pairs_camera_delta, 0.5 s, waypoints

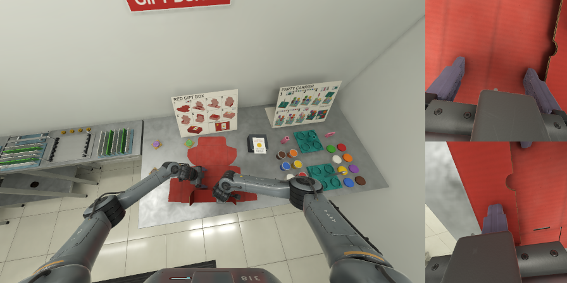R 44 323 857, 0 40 92, 1 -92 40, 0. L -51 236 909, 48 35 81, 1 91 -41, 94. Base. Head 0 66. Camera 1805, 0 -41 -91

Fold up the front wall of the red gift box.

R: position x=+15 y=+7 z=-77 rotation rx=-0.5 ry=+0.0 rz=+0.0 grip=+1 | L: position x=+0 y=+9 z=+9 rotation rx=+0.0 ry=+0.0 rz=+1.1 grip=+1 | base forward=+0 left=+0 turn_left=+0.0
